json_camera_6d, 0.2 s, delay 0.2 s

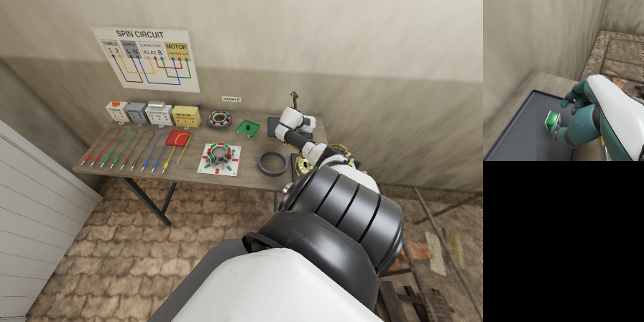R 308 -186 929, 2 1 100, 100 2 -2, 20, tips 15 23 125, 15 71 125, 6 44 74, -10 40 66, -21 39 59. Base. Head -49 52. Camera 685, 0 -61 -79
{"arm": {"position": [0.308, -0.186, 0.929], "rotation": [0.023, -1.000, 0.010, 1.000, 0.023, -0.018], "gripper": 0.020, "thumb": [0.015, 0.023, 0.125], "index": [0.015, 0.071, 0.125], "middle": [0.006, 0.044, 0.074], "ring": [-0.010, 0.040, 0.066], "little": [-0.021, 0.039, 0.059]}, "base": [0.000, 0.000, 0.000], "head": [-0.859, 0.908]}

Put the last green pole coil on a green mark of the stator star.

{"arm": {"position": [0.307, -0.183, 0.941], "rotation": [0.016, -1.000, 0.010, 1.000, 0.016, -0.013], "gripper": 0.019, "thumb": [0.015, 0.023, 0.124], "index": [0.015, 0.071, 0.125], "middle": [0.006, 0.044, 0.074], "ring": [-0.010, 0.040, 0.066], "little": [-0.021, 0.039, 0.059]}, "base": [0.000, 0.000, 0.000], "head": [-0.859, 0.907]}
